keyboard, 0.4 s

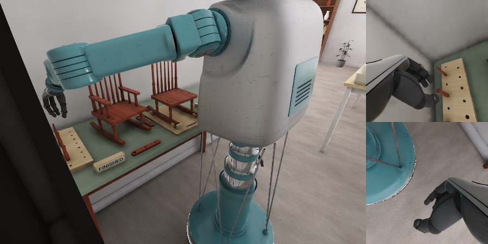R 452 802 898, 50 75 -44, -56 67 50, 24, tips 15 19 124, 16 74 126, 6 43 74. L -503 361 711, 1 100 1, 93 -1 -36, 27, tips 16 -26 125, 24 -67 126, 6 -68 125. Base. Camera 1260, 0 49 87, 100 0 0

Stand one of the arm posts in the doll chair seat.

L> a31 f44 s2 q1 x1
